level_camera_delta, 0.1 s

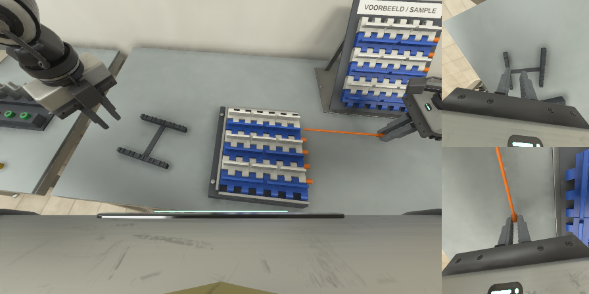R 442 386 235, -17 99 2, 11 0 99, 11. L -251 306 227, 0 100 0, 62 0 78, 21. Base. Head 0 63. Camera 427, 0 89 46, 100 0 0

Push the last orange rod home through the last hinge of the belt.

R499499500500500500497 L500500500 B500500500 E500499
